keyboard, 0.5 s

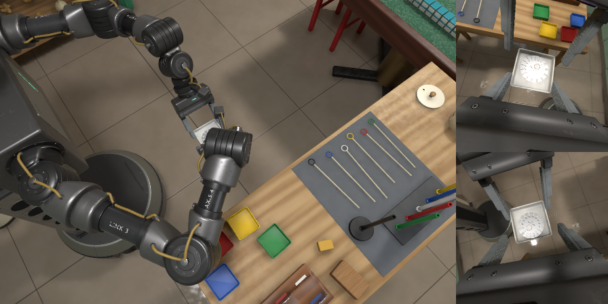R -40 864 374, -26 85 45, 85 -1 52, 100. L -74 881 425, 34 79 -51, -84 0 -55, 79. Camera 1045, 0 93 36, 100 1 0

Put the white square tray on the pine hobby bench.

R> d1 f14 k1 q1 L> x10
